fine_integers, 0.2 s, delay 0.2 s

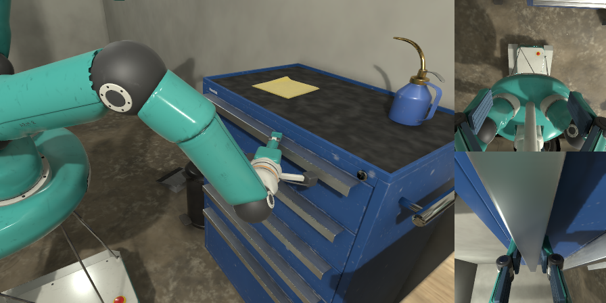R 613 -364 97, 78 63 0, 0 0 -100, 23. L 371 13 388, 0 0 -100, 0 -100 0, 96. Camera 171 -805 431, 48 71 -51, 84 -55 3
61271,-36381,9716,-14537,6937,-6991,2335,37092,1317,38809,31395,10,-6,9600

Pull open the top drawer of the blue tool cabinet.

60204,-36406,9669,-14536,6921,-6987,0,37127,1313,38797,31395,9,1,9600
